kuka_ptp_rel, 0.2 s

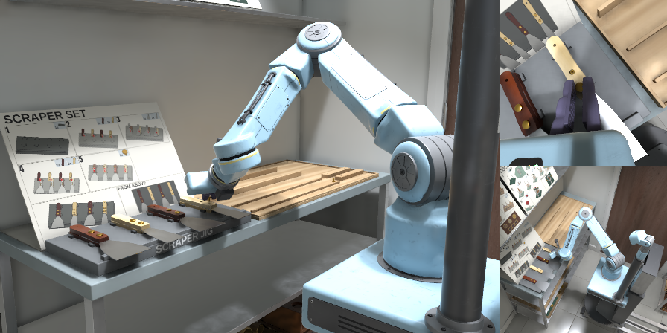R joints 29 56 62 133 -153 96 -71, 549 51 66, 71 -32 -63, -42 -91 -1, 10. Torso joints 523. Base. Camera -248 843 363, 64 -74 -20, -76 -65 0

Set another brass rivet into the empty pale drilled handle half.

PTP_REL {A1 -0.19, A2 0.19, A3 -0.30, A4 -0.02, A5 -0.26, A6 0.06, A7 0.19}
GRIP(0.3)
